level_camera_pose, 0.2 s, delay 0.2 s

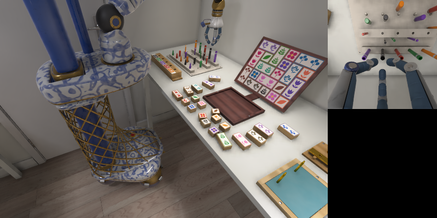R 297 380 1072, 0 100 0, 8 0 100, 23, tips 0 -20 146, 17 10 146, -17 10 147. Base. Camera 1312, -1 65 76, 100 2 0
R574595518500600500508500600023t500500500i500500500m500500500 B500500500

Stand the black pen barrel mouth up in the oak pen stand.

R574599518500600500507500600024
